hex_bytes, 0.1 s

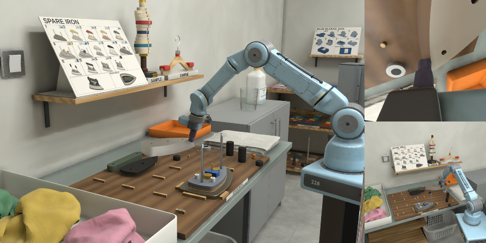R 41 451 1660, -22 97 12, -84 -25 48, 0. Base. Camera 513, 0 22 98, 100 0 0

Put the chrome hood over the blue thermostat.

7DC859815800800800FFF800800800
